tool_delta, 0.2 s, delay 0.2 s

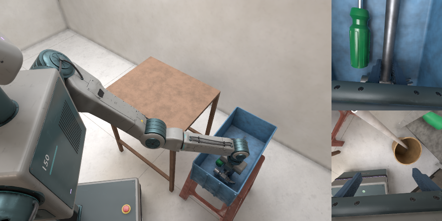R 93 920 88, 0 100 0, 10 0 -99, 110. L 296 997 452, 0 100 0, 72 0 -70, 22. Camera 1486, -1 77 64, 100 1 0

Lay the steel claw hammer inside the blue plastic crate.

R500500500500500500500 L500500504500500500478
